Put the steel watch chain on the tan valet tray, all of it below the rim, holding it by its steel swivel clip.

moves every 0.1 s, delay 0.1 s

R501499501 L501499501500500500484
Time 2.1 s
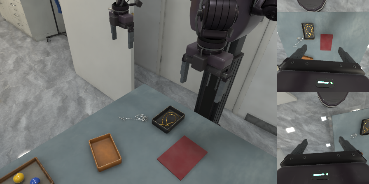C538 R483592456500600500564500423110e495505528 L545589365500600500564500423110e618504378

L499501502500501501500
L496503504499502502468
L491506506498504504500
L486510509496507506460
L479516513496508508460e495513493
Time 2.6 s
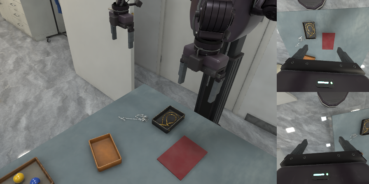C538 R483592455500600500564500423110e495505528 L541592367494600497559501419087e618505377

L473521518496508509460e489519491
L469524520496508508472e483522492
L465526523496509508470e477523494
L464527524496509509500e475519498
L464527523496508509481
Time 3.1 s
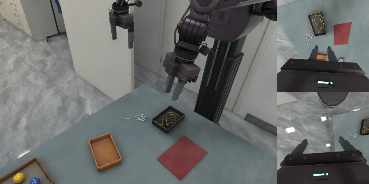C538 R483592455500600500564500423110e495506528 L525604377480598493546503411029e611514374

L467526522496508509500
L471525520496509509500
L477525515495509508500
L484526510495508508500e487514501
L490525507496508508500
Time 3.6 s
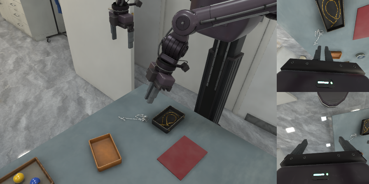C538 R483592456500600500564500423110e495505528 L508619388464593490531501405013e600523375

L495523504497507507500
L498519501498505505500
L500515500
L501510500499501501500e500513497
L501506501e501512497
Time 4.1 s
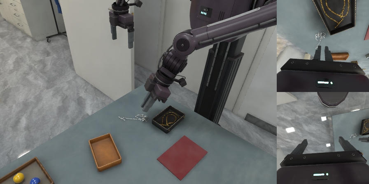C538 R483592456500600500564500423110e495505528 L506630389455589490522500402013e598530373

L501503500e501509498
Le498505500
L501500500
hold
hold
hold
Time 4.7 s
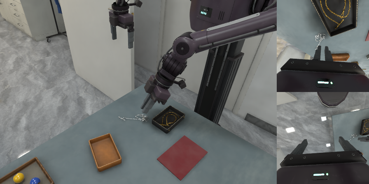C538 R483592456500600500564500423110e495505528 L505632389454588490521500402013e599533372

hold
L502499501
L502498501
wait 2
L502500501
L502503501500500501500
L502507500500500503500
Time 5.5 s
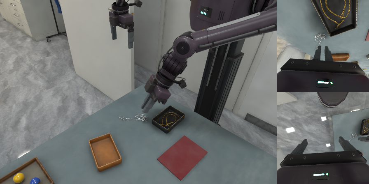C538 R483592456500600500564500423110e495505528 L506632389454588490521500402013e599533372

L502512500499500505500
L503515500499499506500
L502515500499500506500
L501513501498500506500
L501511501
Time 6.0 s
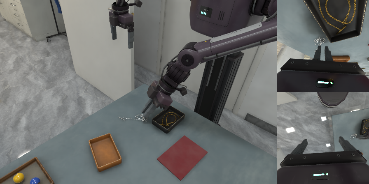C538 R483592456500600500564500423110e495505528 L506639389447584488522500402013e601539370

L501509501
L500505501500500501500e501511499
L501504501e502511499
hold
L501499500
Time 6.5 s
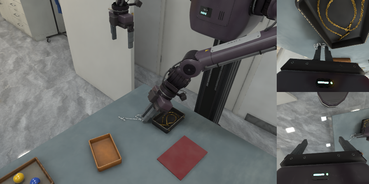C538 R483592456500600500564500423110e495506528 L506643389444582487522500402013e602544370

hold
L501499500500500500487
R501500501
hold
hold
hold
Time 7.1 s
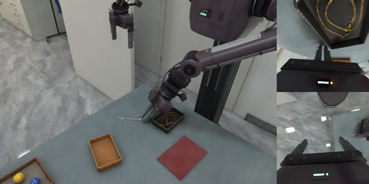C538 R483592456500600500564500423110e495506528 L506643389444582487522500402000e602544370

hold
hold
hold
L501497501500500499500
L501494501501501497500
